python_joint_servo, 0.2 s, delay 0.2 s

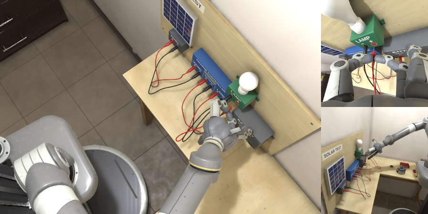R joints 87 58 70 123 -3 7 56, 637 -102 272, 71 43 -56, 9 -84 -53, 3, tips 0 -16 160, 30 94 177, 0 10 161, -30 94 177. Torso joints 843. Base. Camera 272 -275 1388, 15 26 -95, 85 -52 0
arm.servo_j([1.511, 1.013, 1.226, 2.148, -0.048, 0.116, 0.973])
arm.gripper.move(0.003)
arm.move_thumb(0.000, -0.016, 0.160)
arm.move_index(0.030, 0.094, 0.177)
arm.move_middle(0.000, 0.010, 0.161)
arm.move_ring(-0.030, 0.094, 0.177)
torso.move(0.843)
base.move(0.000, 0.000, 0.000)

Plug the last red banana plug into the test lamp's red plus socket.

arm.servo_j([1.482, 1.014, 1.216, 2.123, -0.044, 0.118, 0.976])
arm.gripper.move(0.000)
arm.move_thumb(0.000, -0.003, 0.151)
arm.move_middle(0.000, -0.008, 0.150)
